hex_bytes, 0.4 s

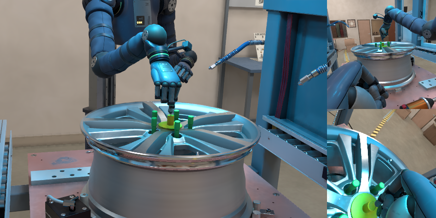R 34 333 1201, 0 100 0, 39 0 -92, 0, tips 21 44 81, 17 49 125, 6 43 74, -10 40 66, -22 38 60. L 48 381 1791, -52 69 -50, -27 42 86, 0, tips 21 -44 80, 17 -47 124, 6 -44 74, -10 -40 66, -22 -39 60. Base. Camera 648, 1 27 96, 100 -5 0

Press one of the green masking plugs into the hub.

5B9883842800800800FFF8008008008037F7801800800800800800800800800800800800800800800800FFF800800800800800800800800800800800800800800800800800800
